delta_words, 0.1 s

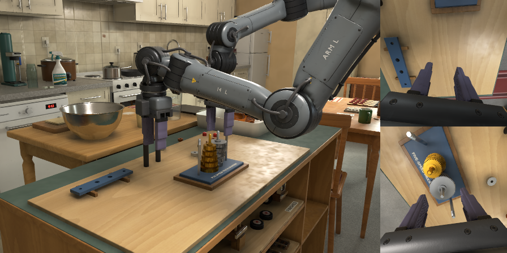R 95 274 1051, 0 100 0, -65 0 76, 64. L -90 262 862, 0 100 0, 65 0 -76, 44. Base. Camera 425, 0 25 97, 100 -1 0

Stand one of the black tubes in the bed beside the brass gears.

R right 21 up 17 away 24 tipaway 0 close 24 L right 0
